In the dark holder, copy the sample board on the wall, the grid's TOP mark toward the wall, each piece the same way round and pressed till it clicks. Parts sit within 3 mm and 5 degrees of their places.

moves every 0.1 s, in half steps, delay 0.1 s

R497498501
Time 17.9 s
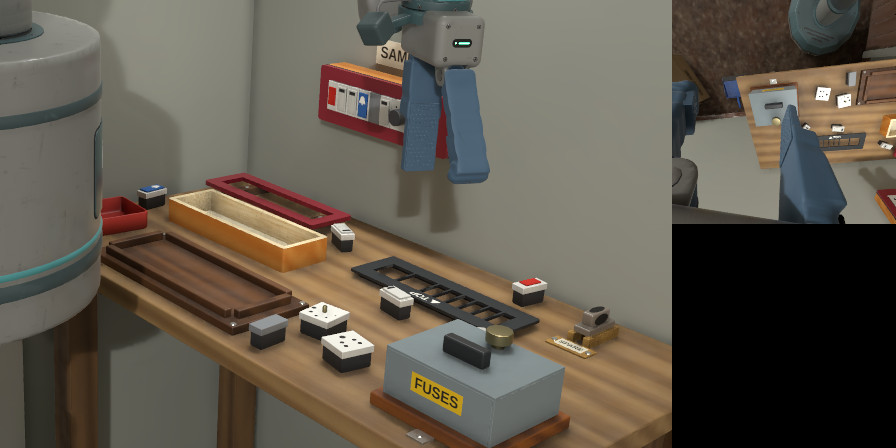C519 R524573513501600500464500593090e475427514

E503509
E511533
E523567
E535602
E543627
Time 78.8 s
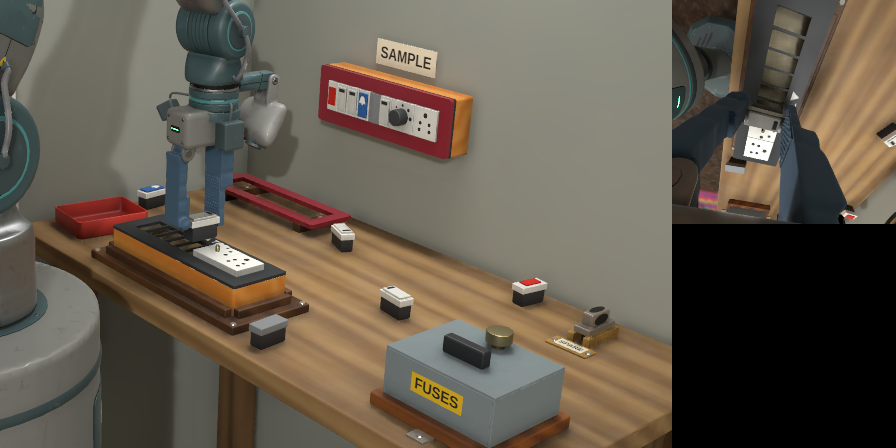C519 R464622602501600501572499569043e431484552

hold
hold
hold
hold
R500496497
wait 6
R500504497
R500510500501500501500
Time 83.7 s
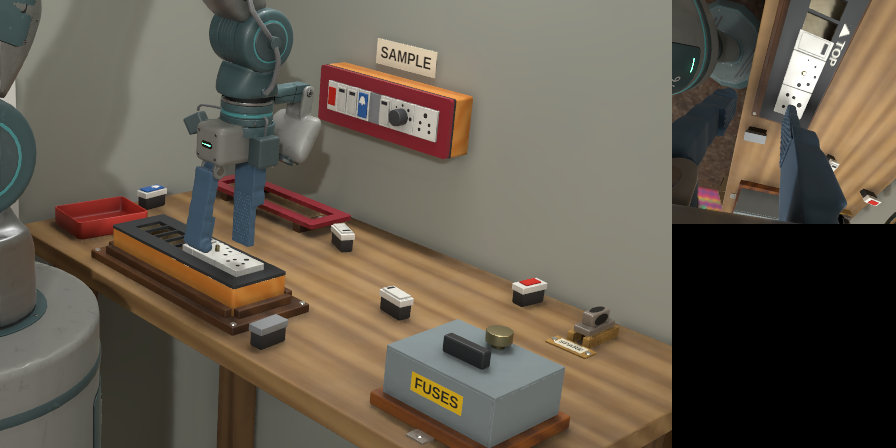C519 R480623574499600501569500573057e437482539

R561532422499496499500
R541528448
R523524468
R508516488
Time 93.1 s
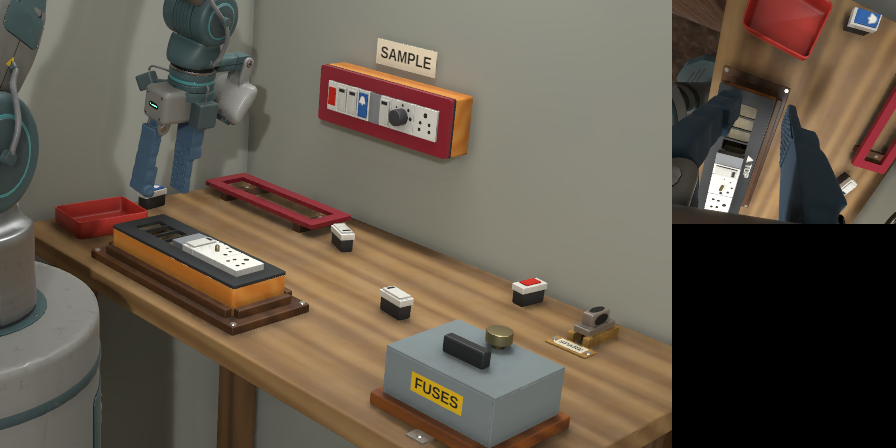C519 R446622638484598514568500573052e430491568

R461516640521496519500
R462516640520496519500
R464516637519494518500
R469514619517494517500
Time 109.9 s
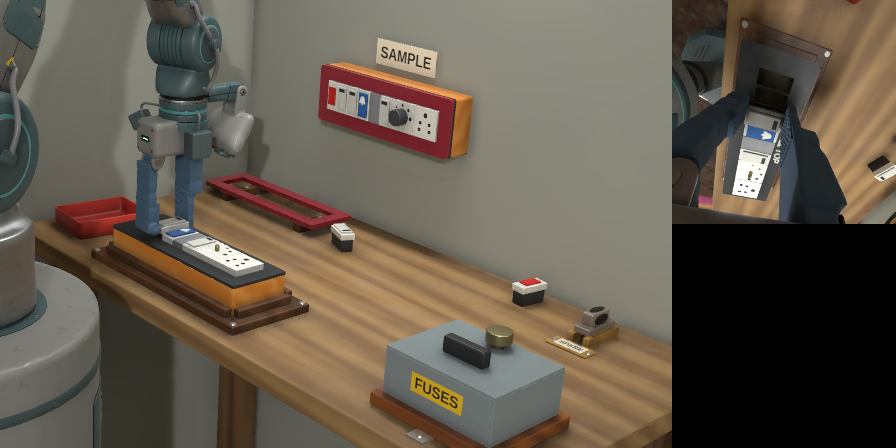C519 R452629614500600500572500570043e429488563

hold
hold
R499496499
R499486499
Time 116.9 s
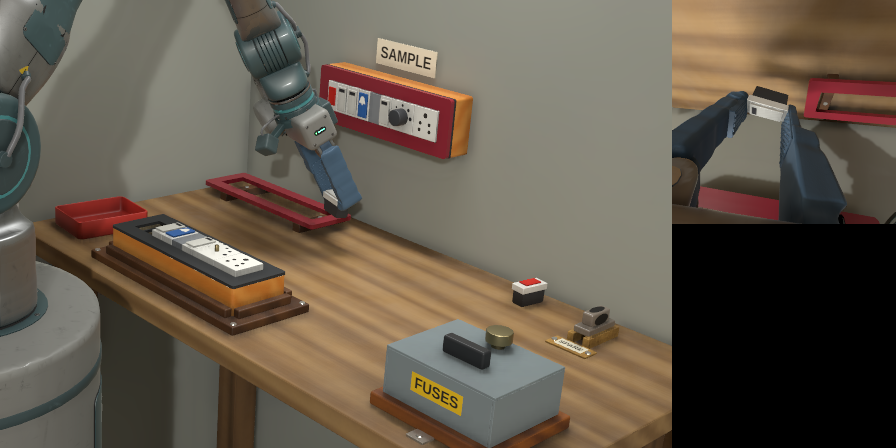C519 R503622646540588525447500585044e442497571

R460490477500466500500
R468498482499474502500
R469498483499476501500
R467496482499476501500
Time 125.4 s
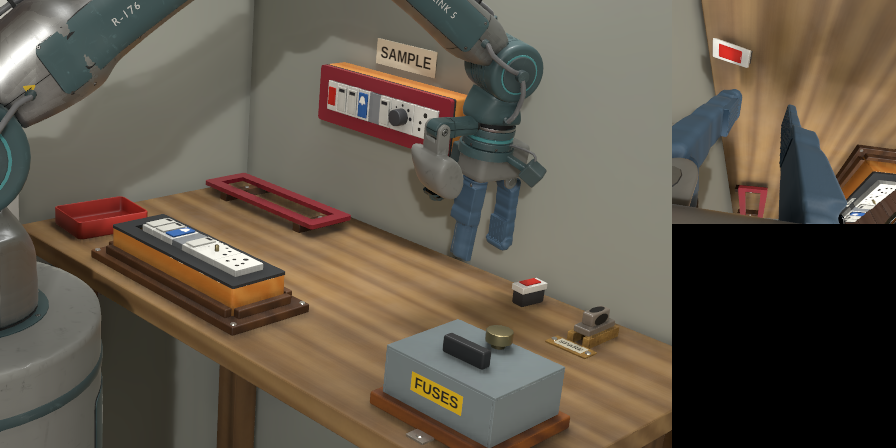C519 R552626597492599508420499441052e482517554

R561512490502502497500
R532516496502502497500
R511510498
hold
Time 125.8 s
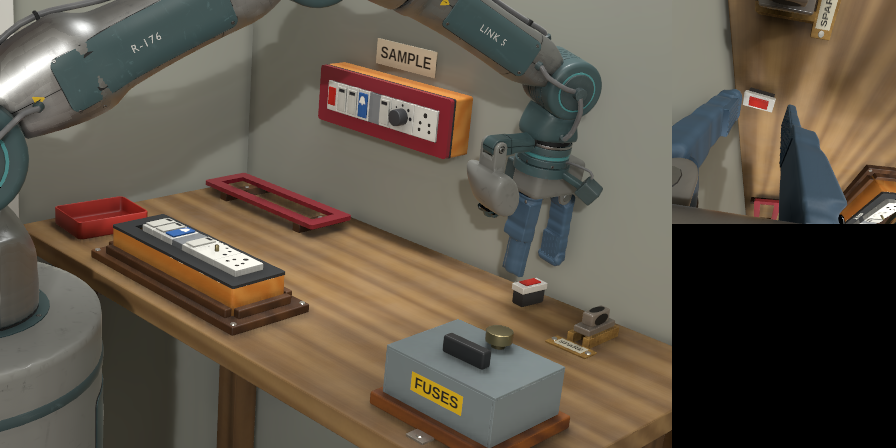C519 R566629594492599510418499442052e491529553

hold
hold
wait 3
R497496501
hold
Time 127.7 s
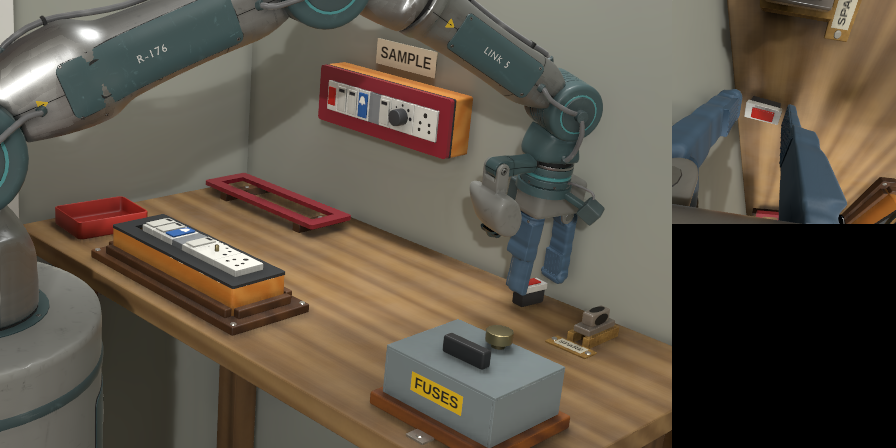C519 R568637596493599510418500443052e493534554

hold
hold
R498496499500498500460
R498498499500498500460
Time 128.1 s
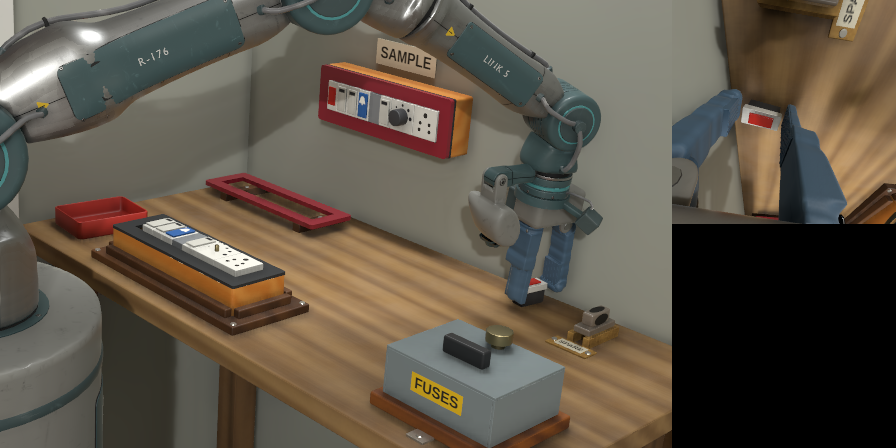C519 R568638596493599510418500443052e493535554

R498498499500500500460
R498498499500500500460
R498498499500500500490
R498498499500500500490
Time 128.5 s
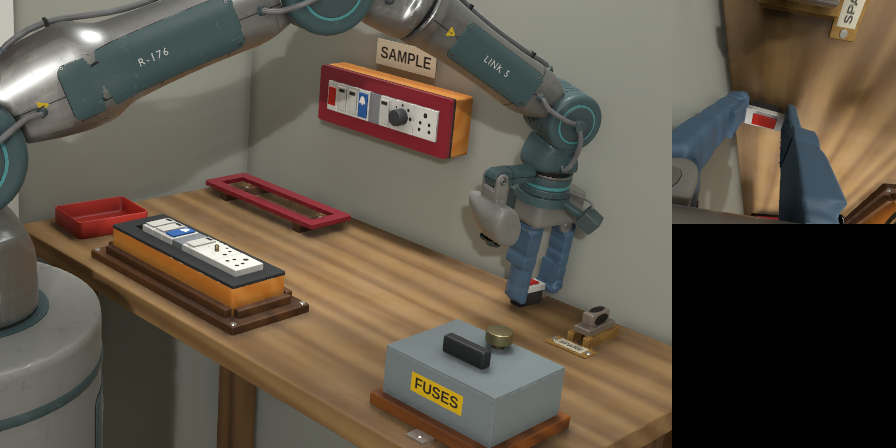C519 R568638596493599510419500442043e493535554

R496498499500500500490
hold
hold
R498498499
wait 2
R496476499500504500500
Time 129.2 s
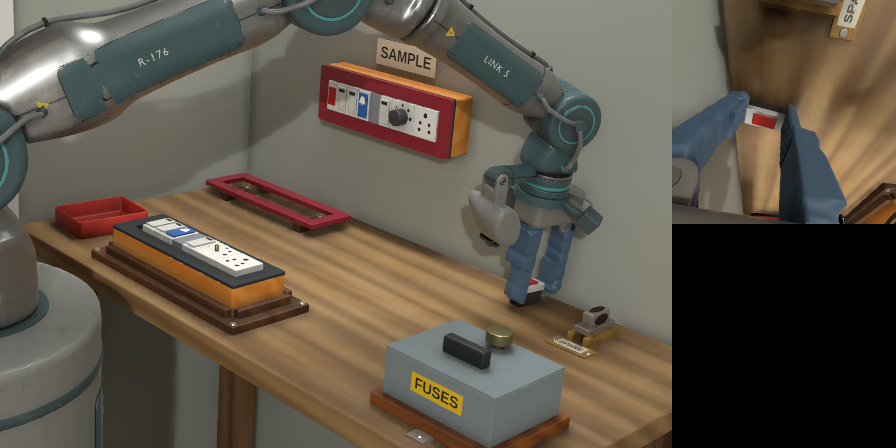C519 R568638596493599510419500442043e493535554

R489454502500508500500
R474442506501518498500
R453450509500530500500
R427464516500548500500
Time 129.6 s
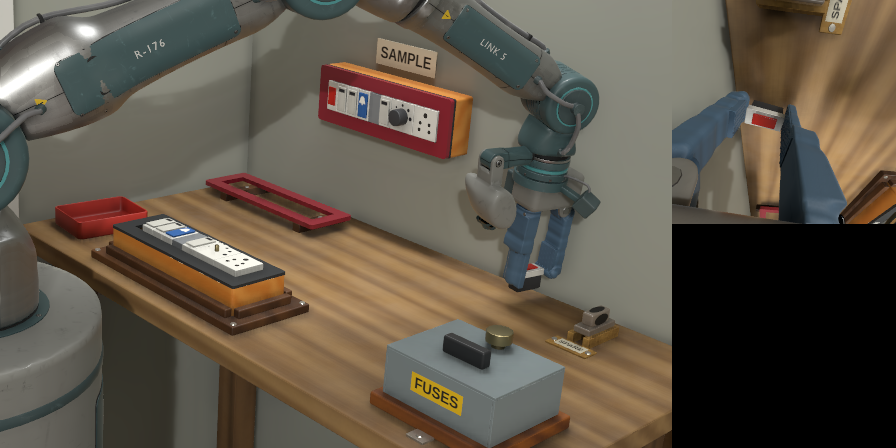C519 R564631597494599511414500449043e488525554

R405476521500566500500
R381484525500582500500
R367484529499592502500
R359484529500596502500
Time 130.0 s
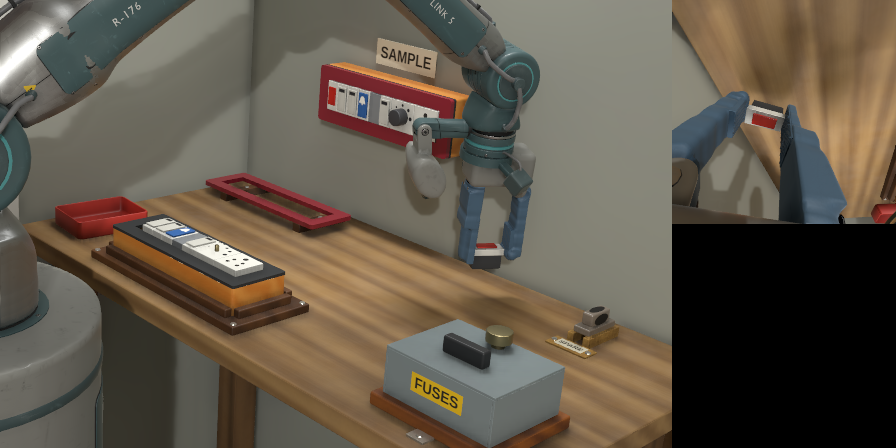C519 R544627602500599512400500496043e473508555

R359484530500598502500
R361486528500596500500
R364486527500594500500
R369486527501592502500
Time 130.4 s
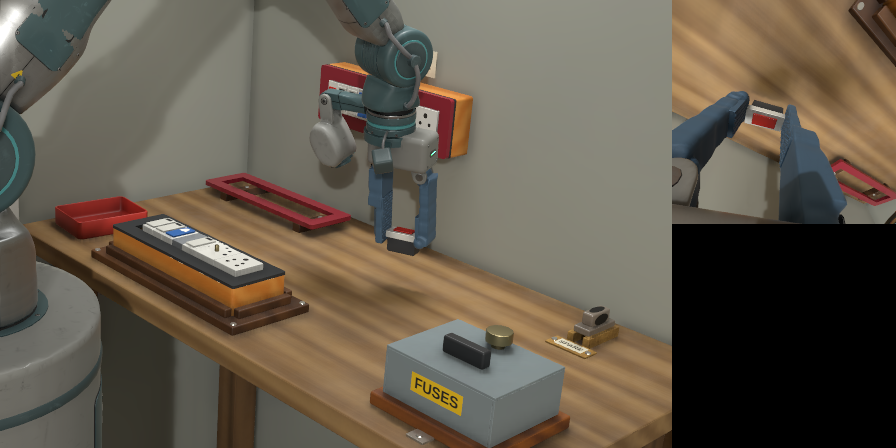C519 R516624608508599510419501559043e455495557

R370486527501592502500
R369486526502592501500
R366486525500594500500
R365486526499596502500
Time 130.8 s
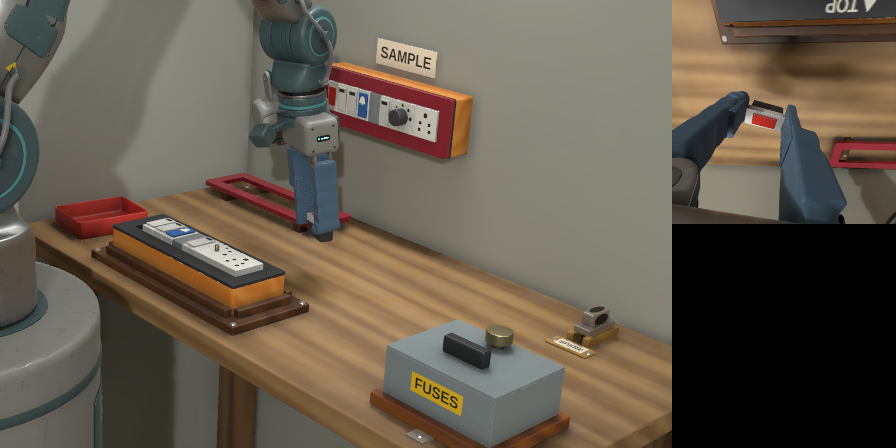C519 R493623612512599505463500593043e443491559

R361486527502598502500
R363486527502596500500
R368488524502592500500
R387490521501578502500
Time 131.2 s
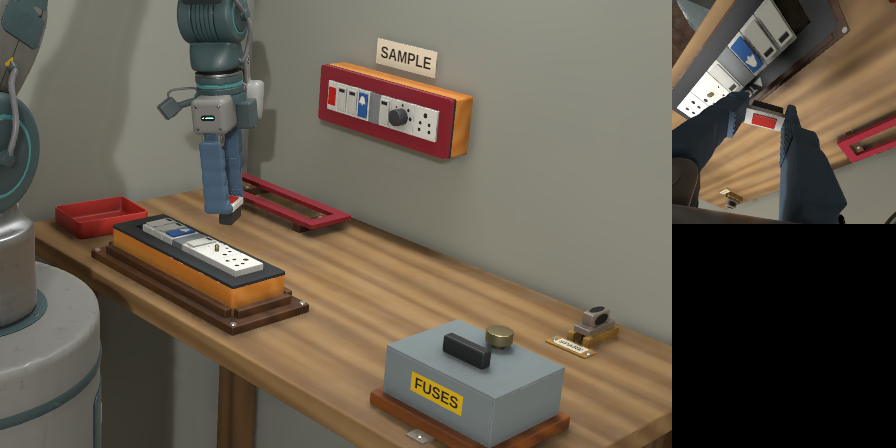C519 R462620619513599496536499593043e427487562

R410492516501562502500
R438502511499544503500
R464514506500528503500
R483518502
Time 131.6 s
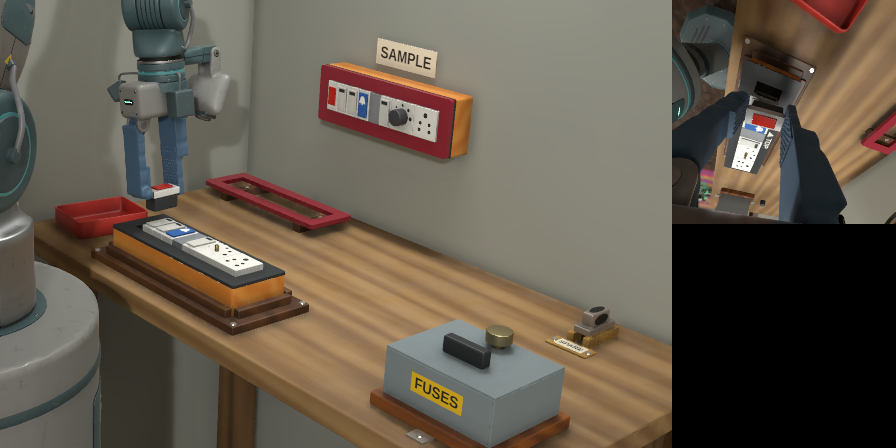C519 R446620622510599492569499572043e422488565

R494508500501504501500
hold
hold
hold
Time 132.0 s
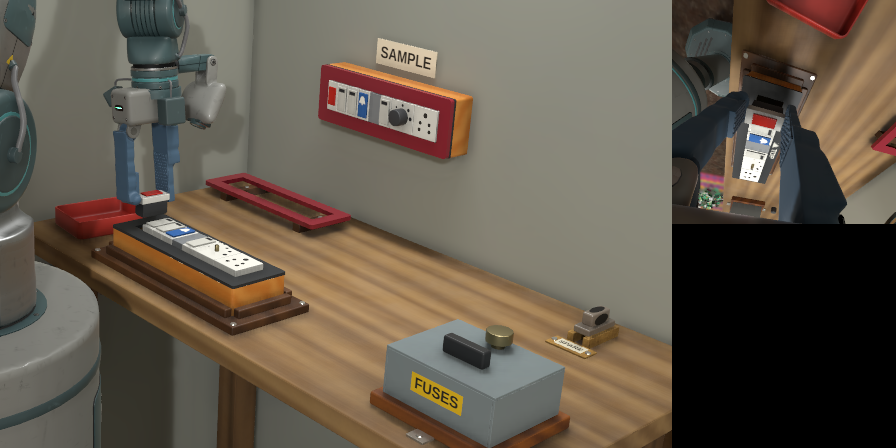C519 R445622622509599492572500570043e422488566

hold
hold
hold
R500498497
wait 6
R499500496501502499500
R497506497
R497514497
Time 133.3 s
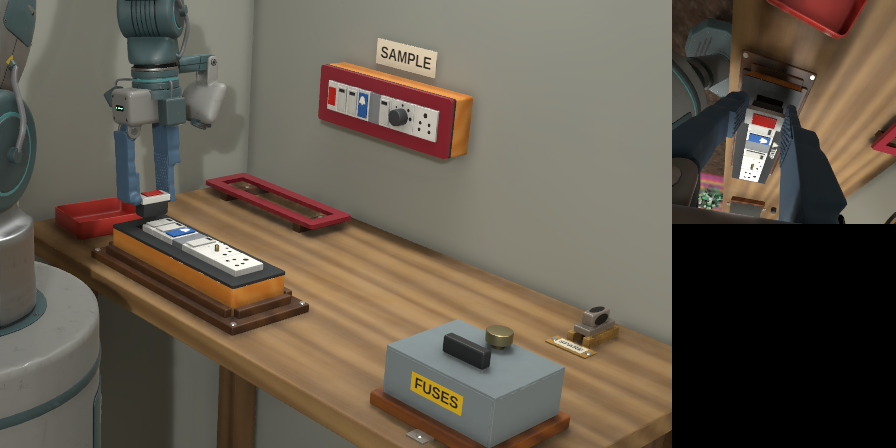C519 R445622622509599492572499570043e422488566

R497522497
R498526496
R500524497
R500514497
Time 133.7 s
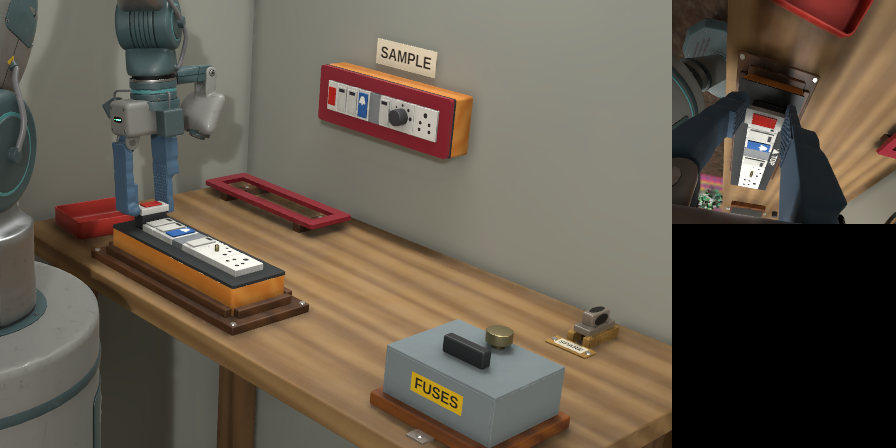C519 R445627622509599492572499569043e423491569

hold
hold
hold
R499498499500500500510
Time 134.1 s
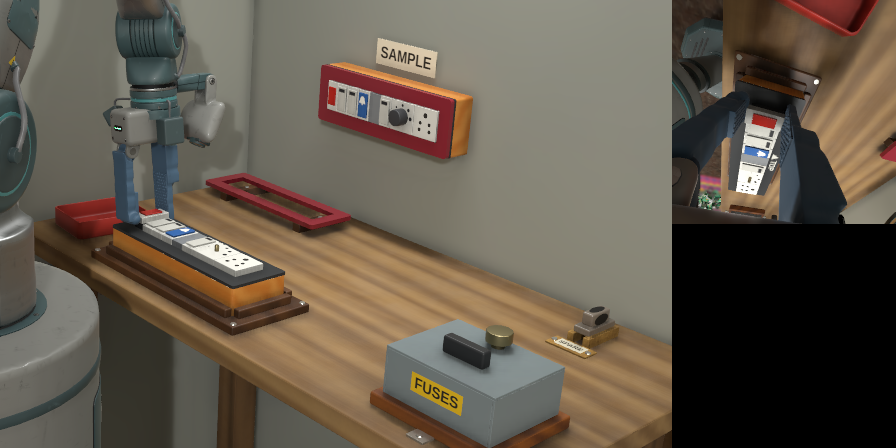C519 R445629622509599492572499569043e423491570

R499498499500500500508
hold
hold
R497490497
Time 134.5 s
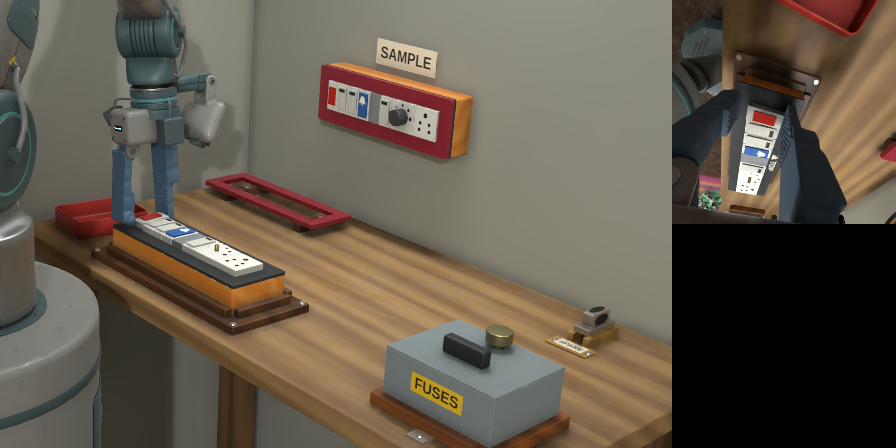C519 R445629622509599492572499569052e423491570

R499482499
R499474499
R500472497
R494478492504500504500
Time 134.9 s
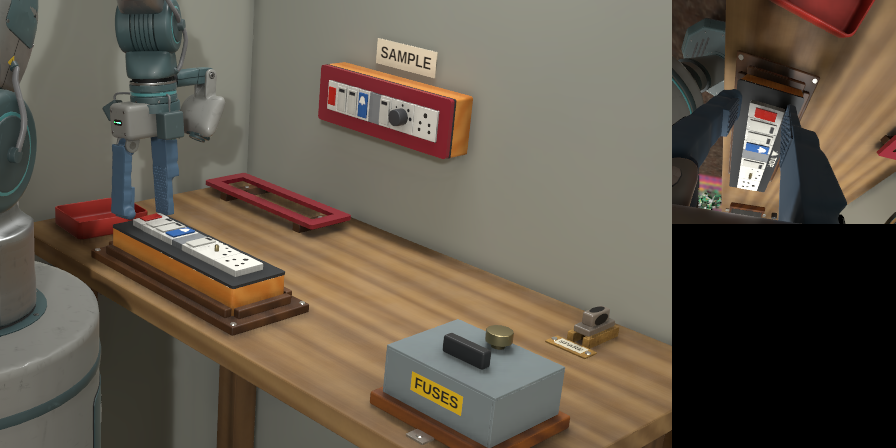C519 R445626622509599492572499569052e423490568

R481488482510500510500
R474502475513500512500
R475510476510500513500
R483520486506500508500
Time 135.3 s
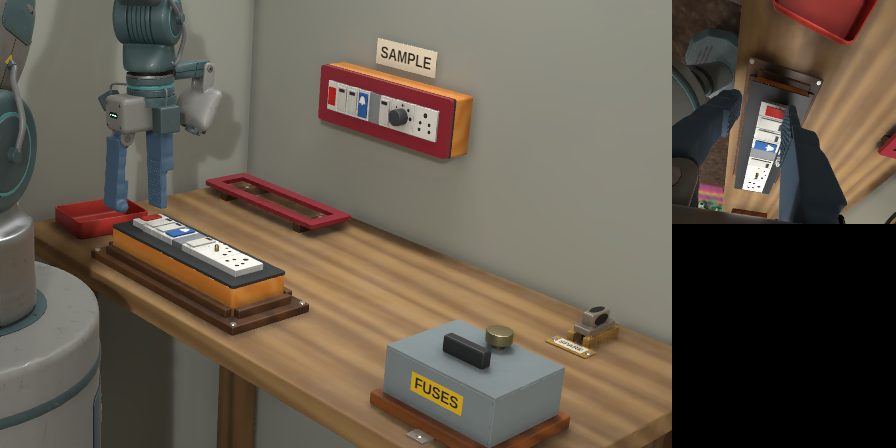C519 R442624619504600497572499569052e422487563

R491526495
R496522496
R499516496
hold
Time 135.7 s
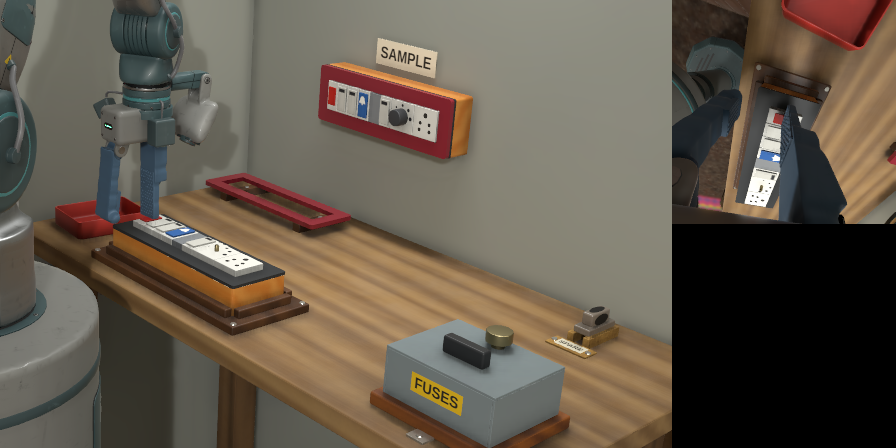C519 R440627618501600500572499569052e423487563

R497516497
hold
R497512497
R499494499
R500470500501494501500
R504450510501482501500
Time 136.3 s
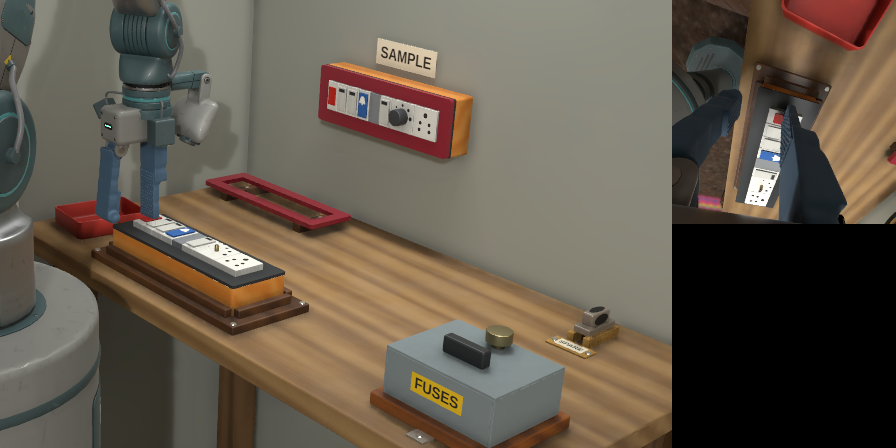C519 R440626618501600500572500569052e423487562

R510444518501464499538
R520464536501442499500
R526484551504422499500
R534502564504404500500
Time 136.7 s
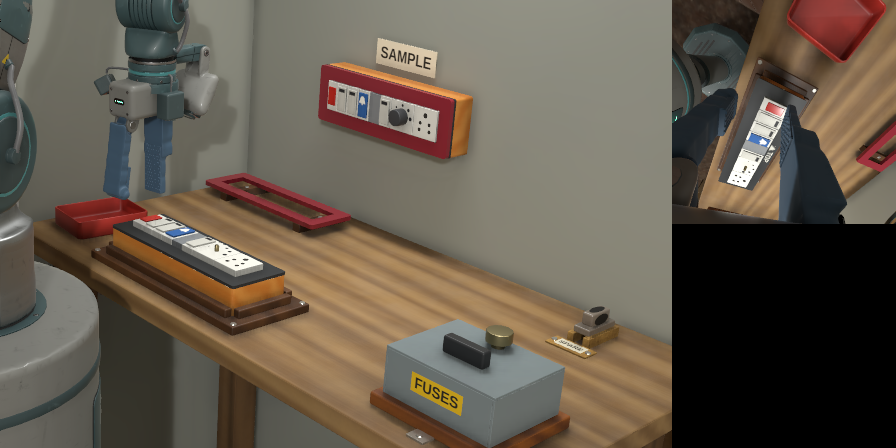C519 R442618622501600501554499584066e422485559

R536510569506394499500
R537516571506390500500
R536516570506390502500
R535516569506390503500
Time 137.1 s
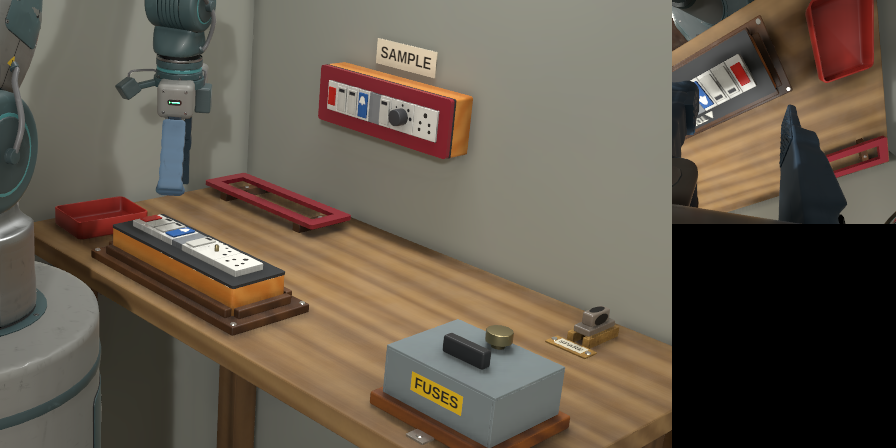C519 R450620638498600505477495597090e428493571

R536514569507390504500
R535514571506388506500
R536516571506388505500
R536516569504390505500
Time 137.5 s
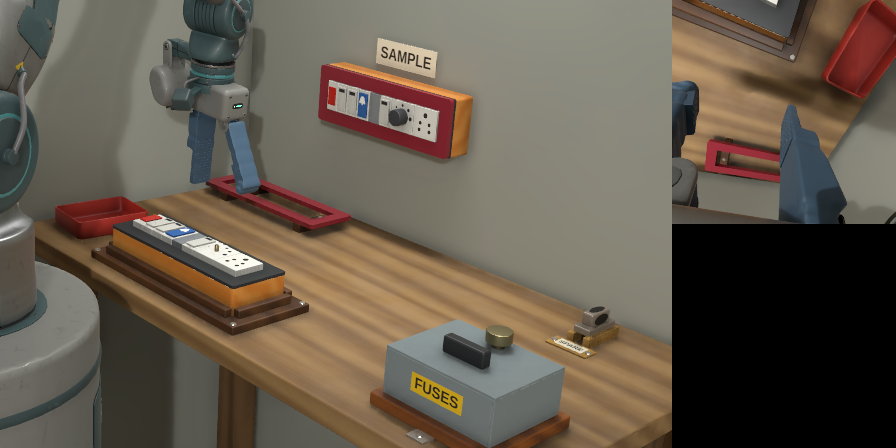C519 R457624653492600504416491553090e436503582

R534516568503390505500
R535514567502390506500
R535516565500392506500
R534514558499404506500
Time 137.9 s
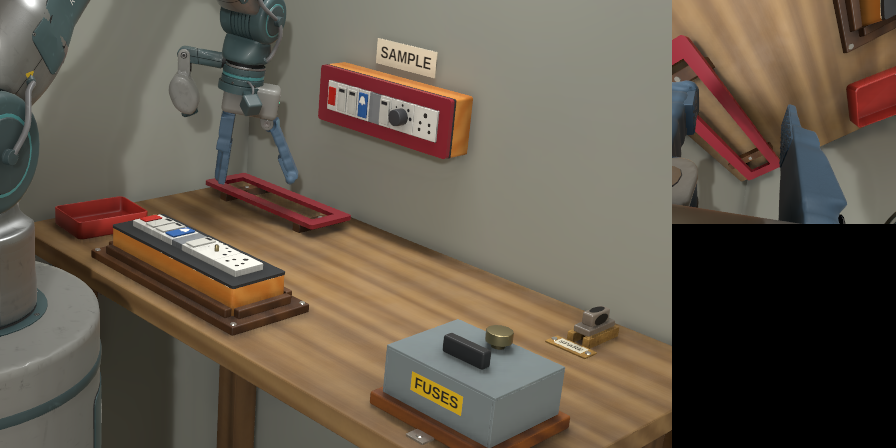C519 R465627667487599497403487479090e442519594

R527512548499418504500
R520514532499444502500
R509516518500466500500
R505512507500484500500
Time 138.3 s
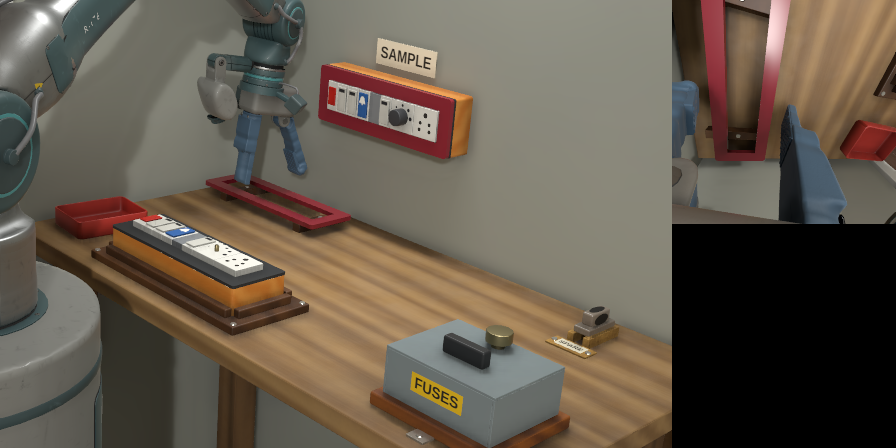C519 R470631676488599489426483435090e444533602

hold
hold
hold
hold
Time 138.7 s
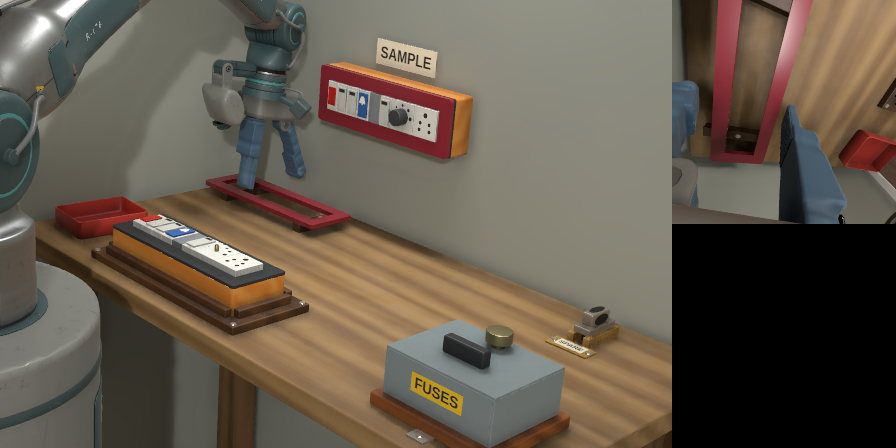C519 R470632677488599488429483432090e444534602

hold
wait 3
R496512499501500499500
R494526500
R494538500501500499500
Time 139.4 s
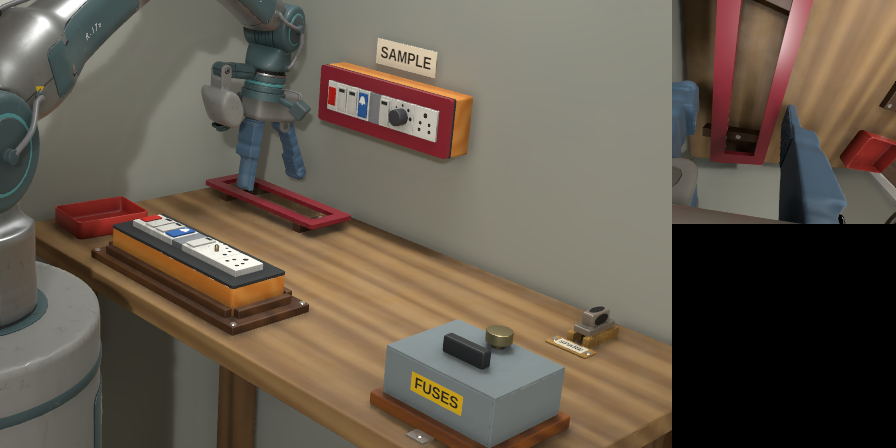C519 R470633677489599489429484432090e444534602

R499534499
R498520496
R500504497
hold
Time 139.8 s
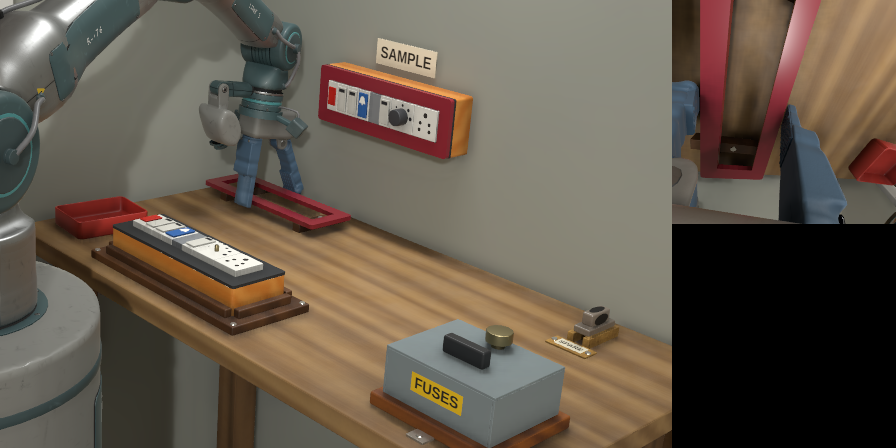C519 R470640677489599489429485432090e444537604

R499496499500500500460
R499498499500500500460
R497498497500500500460
R498498496500500500460
R498498496500500500490
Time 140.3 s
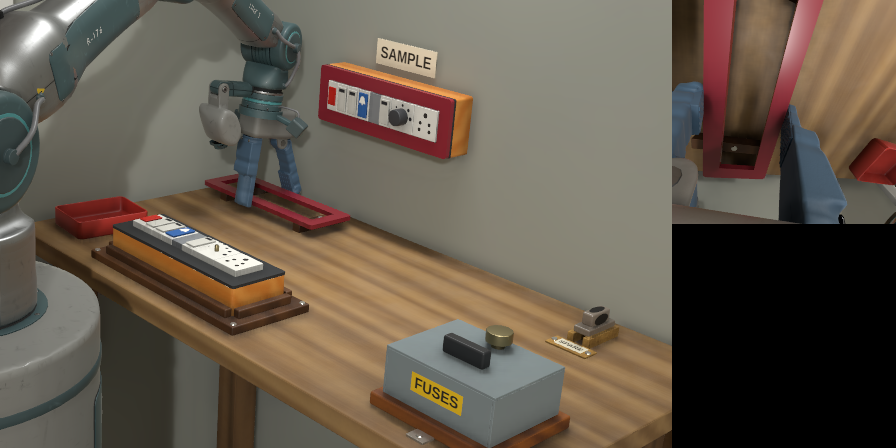C519 R470640677489599489429485432084e444537604

R500498497500500500490
R500498497500500500490
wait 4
R497474494
R496452490
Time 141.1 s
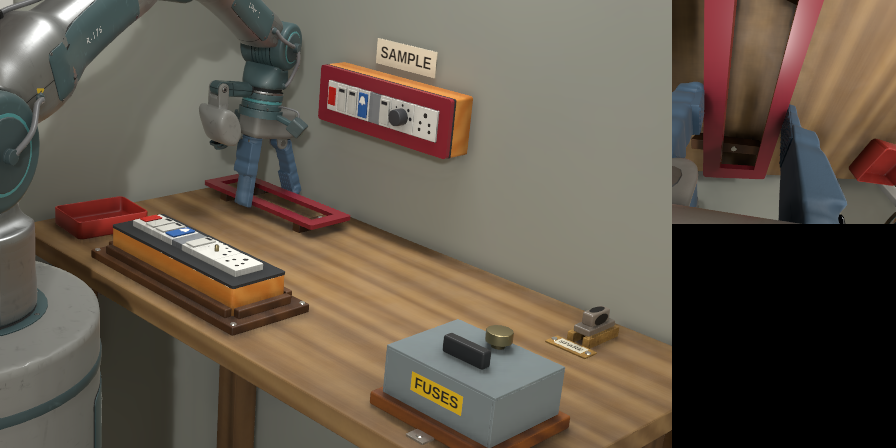C519 R470640677489599489429485432084e444537604

R491434475501500501500
R486438454
R481450427499500501500
R475464402496500504500
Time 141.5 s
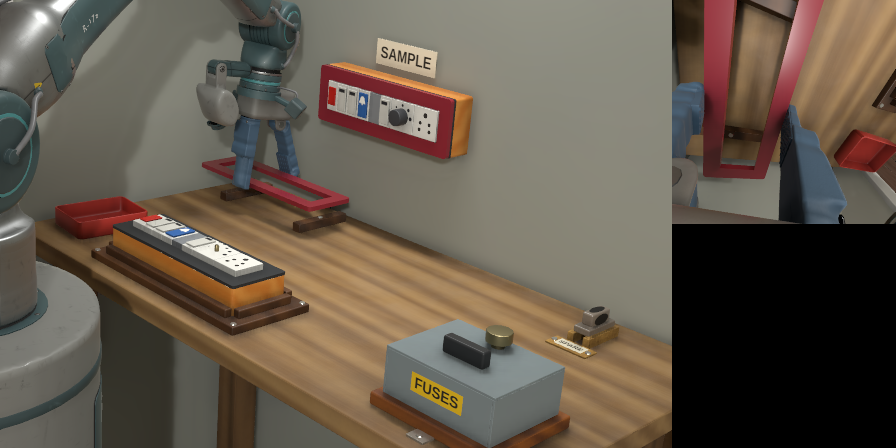C519 R468628671489599490429485432084e442523596

R470478378
R467482364497500506500
R462484357494500506500
R463482357494500506500
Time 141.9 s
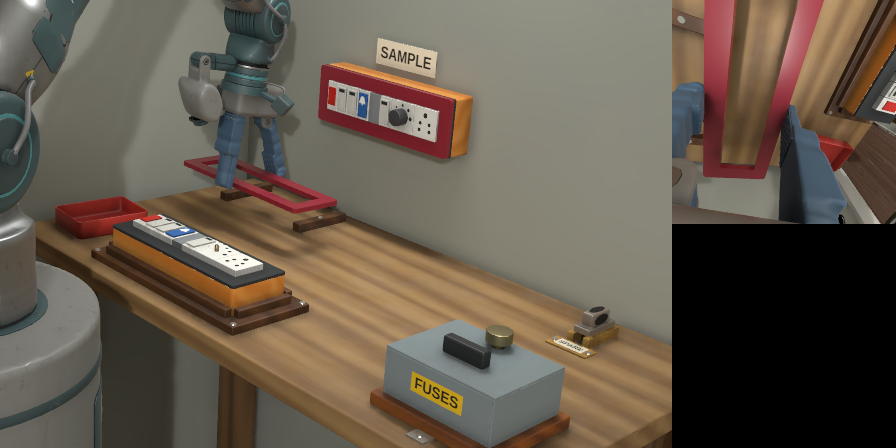C519 R462625647486598489429482432084e439504582

R462484357494500506500
R464484355494500506500
R462484357494498506500
R464484364494498506500
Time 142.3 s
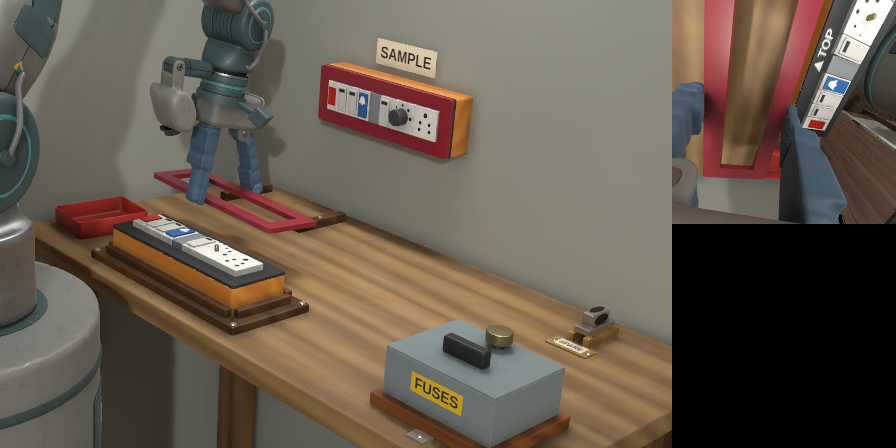C519 R455622619482597486430478432084e435491566

R469488385
R478494410
R486506442496500502500
R492516468
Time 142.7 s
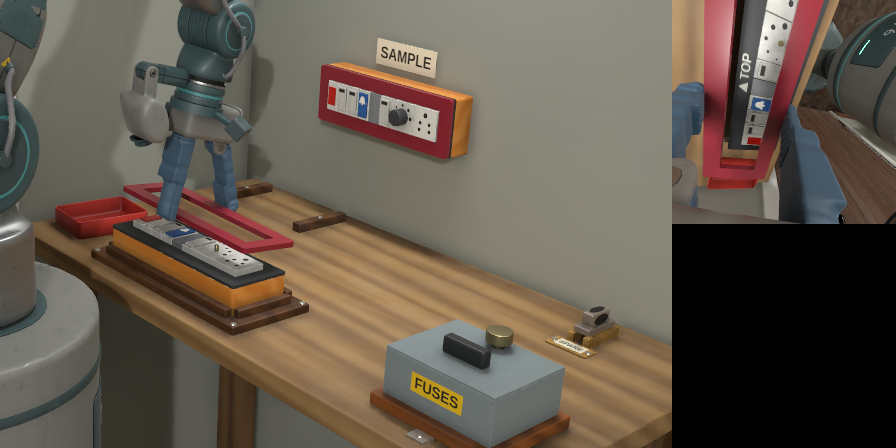C519 R449621597480597485431475432084e432485555

R495514487
R498504496
hold
hold
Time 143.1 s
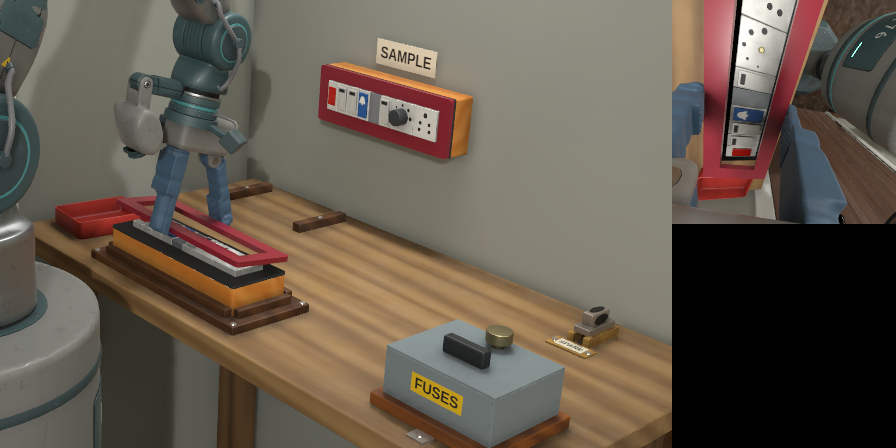C519 R449623595480596483431474433084e433486557

hold
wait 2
R499502499501500501500
R499508499500500503500
R500512497
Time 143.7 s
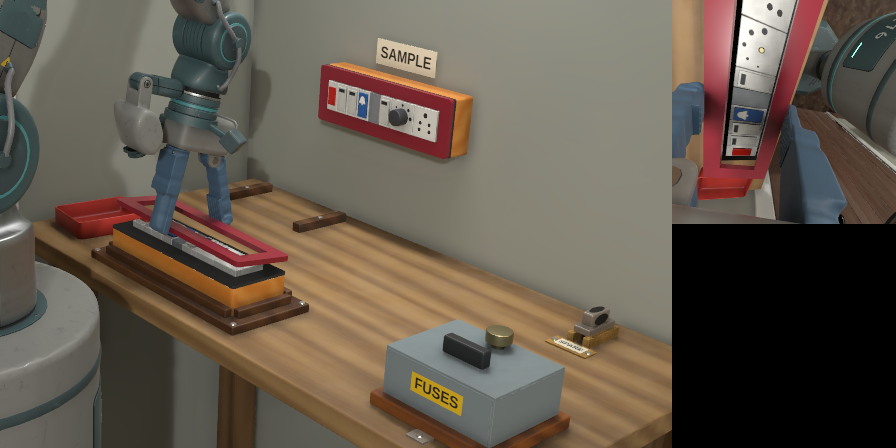C519 R449624595479596484431474433084e433486557

R499510499
R496506499
R494502500
R497502500500500497500
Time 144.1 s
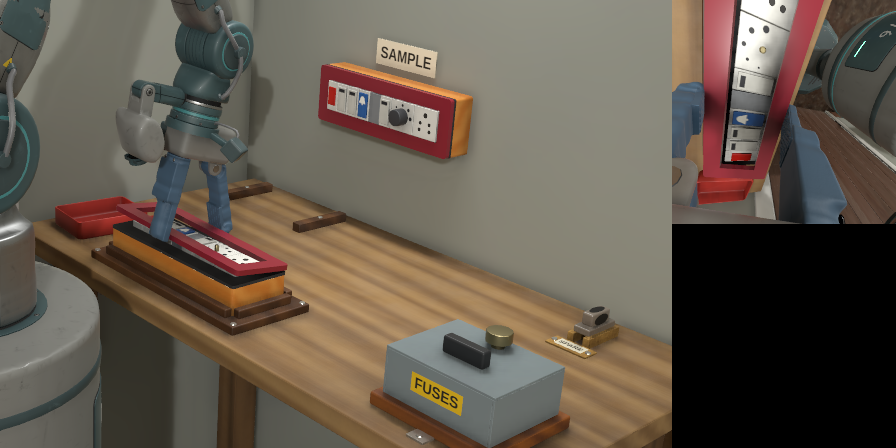C519 R449626595478596483431473433084e434487559

R499502499497500497500
R497502494497500497500
R497500494497500497500
R497500494500500497500
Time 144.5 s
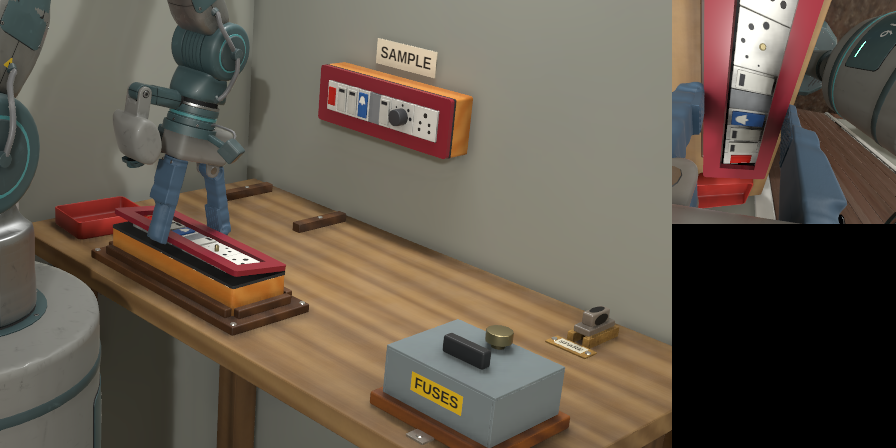C519 R448627595480596482431473433084e434488560

R497500494503500497500
R497504497508500491500
R497508497512500487500
R499510499512500487500
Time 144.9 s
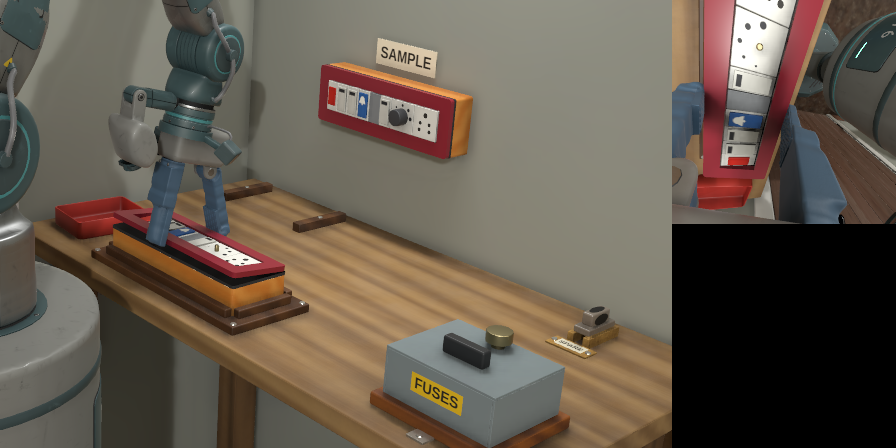C519 R448628595483597483430476433084e433487559

R501506499508500491500
R501502499
hold
hold
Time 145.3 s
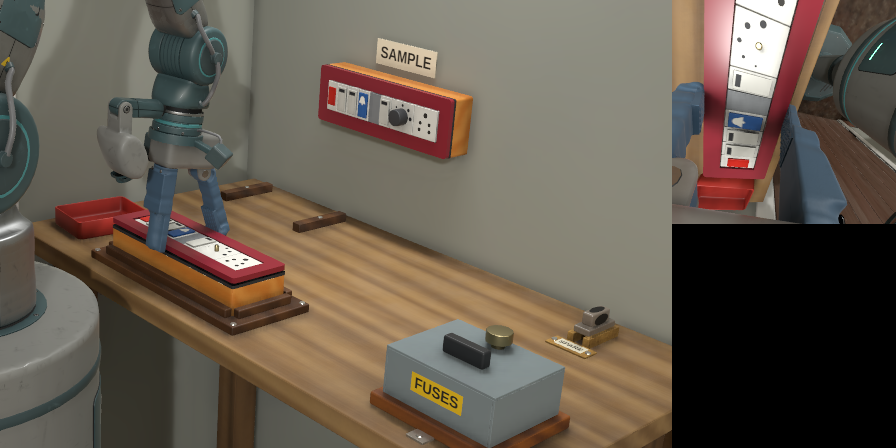C519 R448630595489599489429485432084e431486558

hold
R499504499
R497512497499500501500
R497516497497500503500
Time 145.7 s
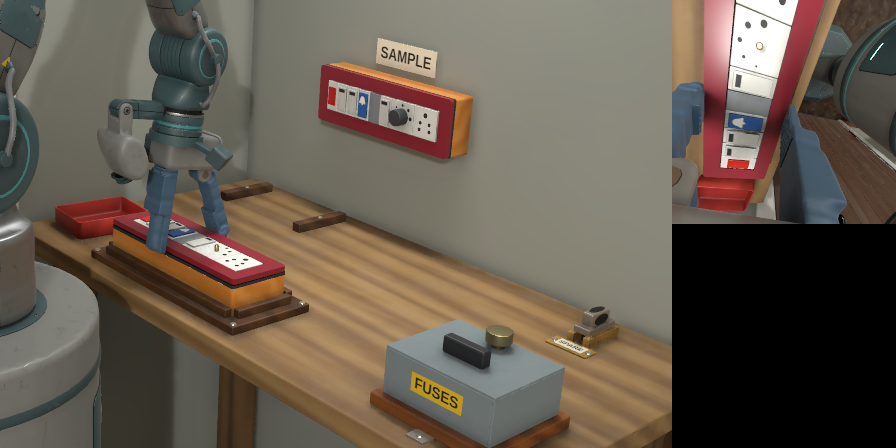C519 R448630595489599490428485432084e431486558

R498520496494500506500
R498520496496500507500
hold
hold
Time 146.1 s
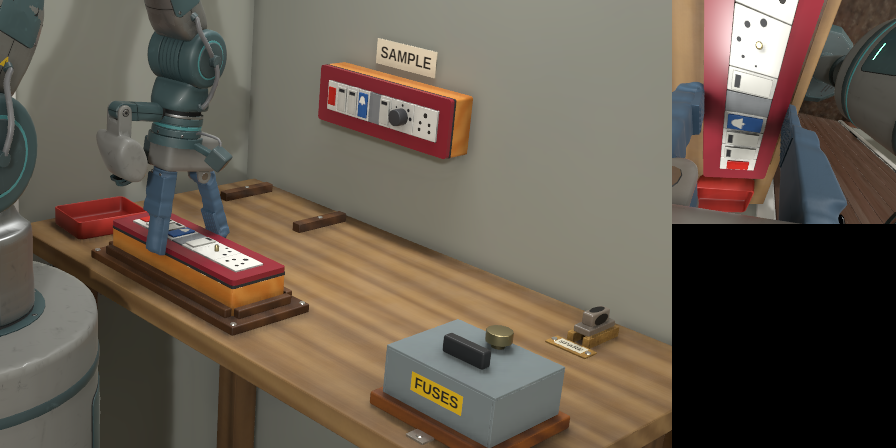C519 R448631595489599490428485432084e432487559

R498512496
R498502496
R498494496
R498488496
R498488496
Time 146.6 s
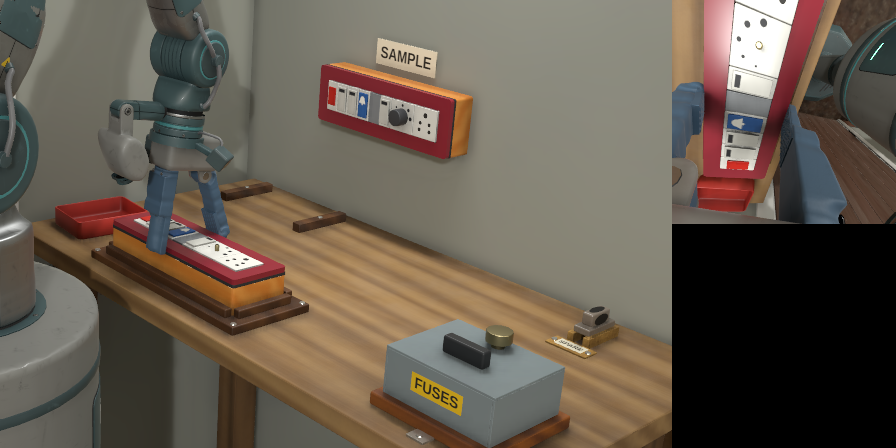C519 R448630595487598488429483432084e432487558

hold
hold
R496494496
hold
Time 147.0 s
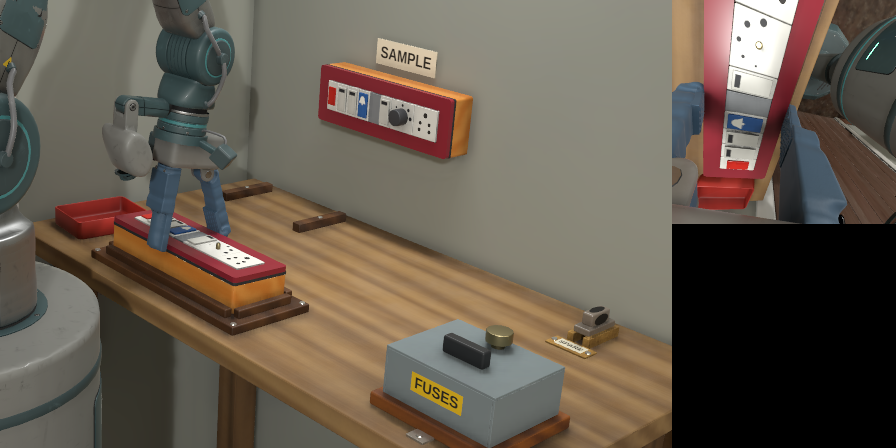C519 R448629595486598488429482432084e432487558

hold
R497500497501500496500
R497504497504500496510
hold
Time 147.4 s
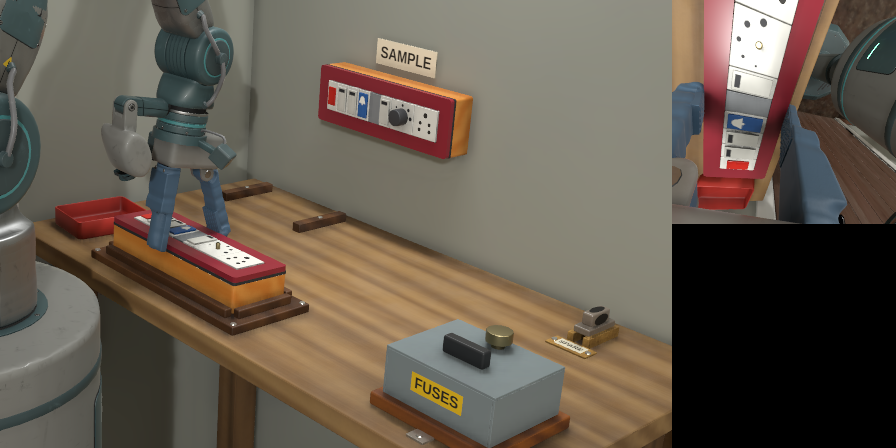C519 R448630595488599489429483432084e431486558

R499498499501500499500
hold
hold
R498498496
